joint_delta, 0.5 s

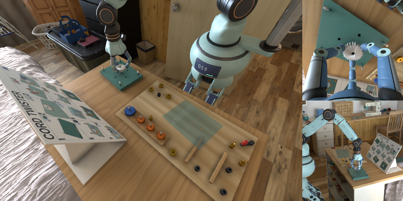R joints 39 38 95 8 41 -127, 401 -336 867, 1 0 -100, 13 99 0, 44, tips 0 -28 146, 27 15 147, -27 15 147. Torso joints 270. Base. Camera 741 173 1306, -47 -42 -78, -64 76 -2

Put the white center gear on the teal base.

R499514499502487498485t500512496i481492493m519492493
